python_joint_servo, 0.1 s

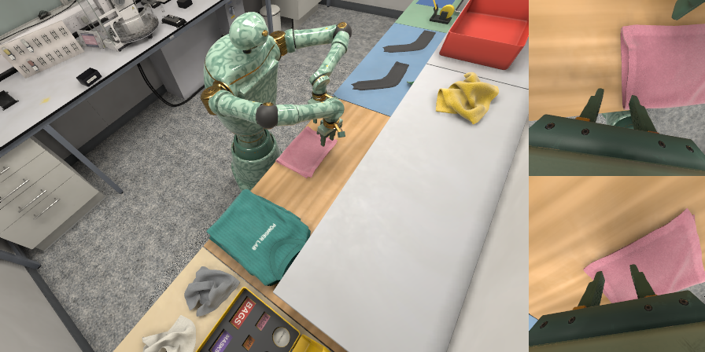R joints 115 7 -115 77 -92 85 55, 538 -16 92, -5 2 -100, -29 -96 0, 46. L joints 111 35 -107 124 108 -84 96, 428 100 85, 11 -10 -99, -30 -95 6, 46. Torso joints 246. Base. Camera 887 -790 1054, -42 39 -82, 80 59 -12
right.servo_j([2.013, 0.124, -2.013, 1.341, -1.600, 1.479, 0.951])
right.gripper.move(0.046)
left.servo_j([1.936, 0.618, -1.861, 2.160, 1.877, -1.458, 1.677])
left.gripper.move(0.046)
torso.move(0.246)
base.move(0.000, 0.000, 0.000)

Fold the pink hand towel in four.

right.servo_j([1.976, 0.004, -2.032, 1.261, -1.612, 1.494, 0.877])
left.servo_j([1.909, 0.567, -1.891, 2.188, 1.792, -1.427, 1.875])
